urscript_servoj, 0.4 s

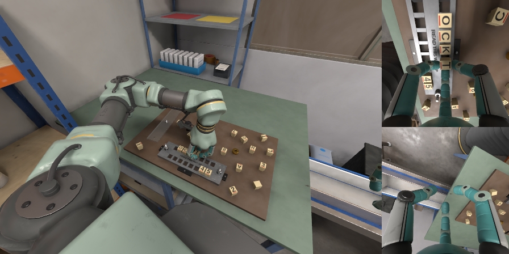R joints 107 43 -96 106 -114 113 112, 474 -214 1083, 0 0 -100, -5 100 0, 38, tips 0 -27 147, 23 14 147, -23 14 147. L joints 81 51 -83 127 -138 122 72, 391 245 959, -2 9 -100, 77 63 5, 14, tips 0 21 147, 16 -10 147, -5 -3 145. Torso joints 398. Base. Head 38 43. Camera 91 51 1437, 57 45 -69, 62 -79 0
servoj([1.8679, 0.7584, -1.6684, 1.8549, -1.9851, 1.9703, 1.9624]) # right
rq_move(187) # right
set_thumb([0.000, -0.027, 0.147]) # right
set_index([0.023, 0.014, 0.147]) # right
set_middle([-0.023, 0.014, 0.147]) # right
servoj([1.4061, 0.8956, -1.4525, 2.2151, -2.4057, 2.1272, 1.2619]) # left
rq_move(230) # left
set_thumb([0.000, 0.021, 0.147]) # left
set_index([0.016, -0.010, 0.147]) # left
set_middle([-0.005, -0.003, 0.145]) # left
set_torso([0.398])
set_base([0.000, 0.000, 0.0000])
set_head([0.6650, 0.7529])

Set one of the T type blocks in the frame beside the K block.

rq_move(186) # right
servoj([1.4219, 0.8738, -1.4907, 2.2033, -2.4225, 2.1513, 1.2393]) # left
rq_move(255) # left
set_thumb([0.000, 0.018, 0.145]) # left
set_index([0.013, -0.007, 0.145]) # left
set_middle([-0.004, -0.002, 0.144]) # left
set_base([0.000, 0.000, 0.0002])
